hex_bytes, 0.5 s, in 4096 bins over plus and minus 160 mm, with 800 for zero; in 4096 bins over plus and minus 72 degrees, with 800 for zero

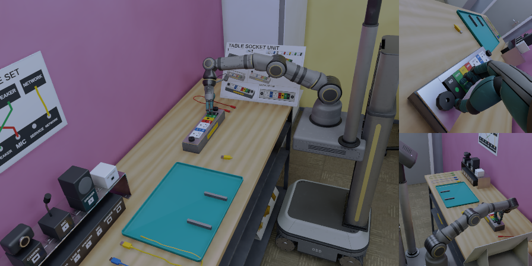R -22 832 1433, 0 100 0, -25 0 -97, 28, tips 9 21 103, 20 62 105, 5 62 105. Base. Camera 900, -5 56 83, 100 10 0

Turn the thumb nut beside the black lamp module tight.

90A77D7FB8008008008F58317D2809800800800800800800800800800
